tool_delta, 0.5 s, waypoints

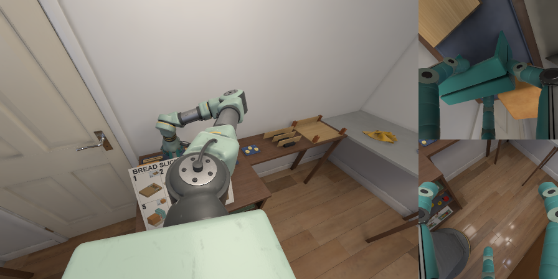R 414 299 -75, 38 67 64, 67 28 -69, 142, tips 0 -82 147, 71 41 147, -71 41 147. L -190 557 525, -6 98 18, 33 19 -93, 59, tips 0 36 146, 33 -19 146, -33 -18 146. Base. Head 80 40. Camera 709, 0 65 76, 100 0 0

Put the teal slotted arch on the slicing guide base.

R500501500500500500500 L668467460506509492486t500482494i475513491m525512491 B500500500
